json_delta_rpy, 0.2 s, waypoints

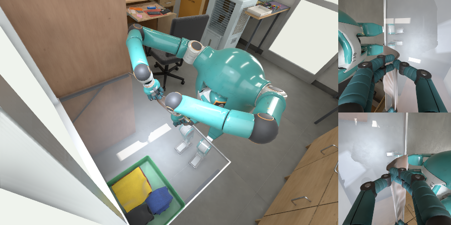R 361 -213 913, -43 3 -90, -90 7 43, 0, tips 0 -4 144, 12 -3 144, -12 5 147. L 373 -7 914, -43 3 -90, 90 -7 -43, 0, tips 0 5 142, 12 -8 145, -12 -7 145. Base. Camera 814 228 1574, -50 -38 -78, -71 69 12

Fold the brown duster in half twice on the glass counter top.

{"right": {"position": {"x": 48.4, "y": -4.7, "z": -18.7}, "rotation": {"roll": -0.2, "pitch": 2.0, "yaw": -0.1}, "thumb": {"thumb_x": 0.0, "thumb_y": 21.2, "thumb_z": -12.6}, "index": {"index_x": 0.0, "index_y": -11.3, "index_z": -6.7}, "middle": {"middle_x": 0.0, "middle_y": -19.7, "middle_z": -10.1}}, "left": {"position": {"x": 48.7, "y": -4.5, "z": -18.9}, "rotation": {"roll": 0.3, "pitch": 1.8, "yaw": -0.2}, "thumb": {"thumb_x": 0.0, "thumb_y": -13.7, "thumb_z": -7.3}, "index": {"index_x": 0.0, "index_y": 14.9, "index_z": -7.1}, "middle": {"middle_x": 0.0, "middle_y": 13.0, "middle_z": -6.2}}, "base": {"forward": 0.0, "left": 0.1, "turn_left": 0.0}}
